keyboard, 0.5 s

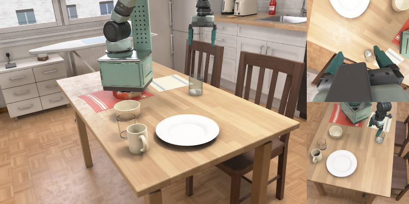R 207 276 1290, -7 99 -11, -93 -3 36, 94. Camera 609, -3 40 92, 100 7 0

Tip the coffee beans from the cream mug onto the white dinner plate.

> a79 f56 s103 k10 e8 j6
